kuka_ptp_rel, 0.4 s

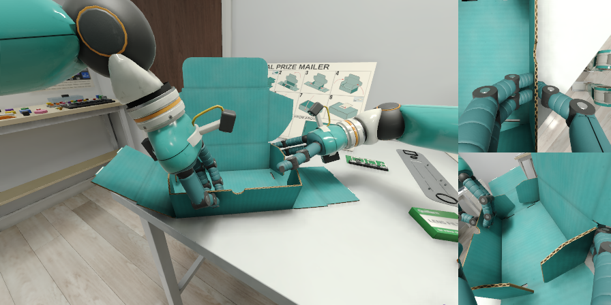R joints 47 46 -41 71 130 -62 22, 524 -117 69, 7 93 -36, 94 -18 -30, 126, tips 0 -95 133, 12 77 146, -12 77 145. L joints 65 41 -59 108 70 -75 74, 417 11 56, 9 -35 -93, -100 0 -9, 0, tips 0 6 145, 12 -8 146, -12 -8 146. Torso joints 484. Base. Head -3 27. Camera 199 -5 250, 89 -5 -45, -5 -100 0

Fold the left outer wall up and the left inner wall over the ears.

R: PTP_REL {A1 -1.61, A2 1.86, A3 -0.65, A4 3.63, A5 0.55, A6 2.34, A7 -3.11}
R: SET_index({index_x 0.0, index_y 9.7, index_z -7.2})
R: SET_middle({middle_x 0.0, middle_y -1.8, middle_z 1.0})
L: PTP_REL {A1 1.12, A2 -1.67, A3 1.07, A4 -6.59, A5 7.41, A6 -2.20, A7 -4.18}
L: GRIP(0.2)
